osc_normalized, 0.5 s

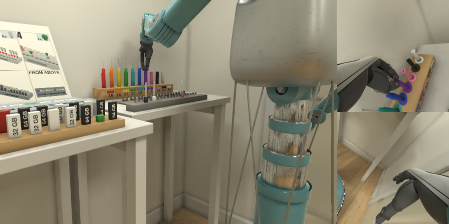R 151 -290 570, 1 0 -100, 100 1 1, 96, tips 15 -12 123, 21 106 124, 4 106 125. L 645 136 926, 3 0 -100, -96 27 -3, 5, tips 15 -38 124, 24 -57 125, 7 -58 125. Base. Camera -417 802 962, 78 -59 -19, -60 -80 2

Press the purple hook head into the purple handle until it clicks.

[0.000, 0.000, 0.000, 0.000, 0.000, 0.000, -1.00, 0.000, 0.000, 0.000, 0.000, 0.000, 0.000, 0.000, 0.000, 0.000, 0.000, 0.000, 0.010, 0.000, 0.000, 0.000, 1.00, 0.002, -0.015, -0.002, -0.004, 0.016, -0.003, -0.003, 0.019, -0.007, 0.000, 0.000, 0.000]
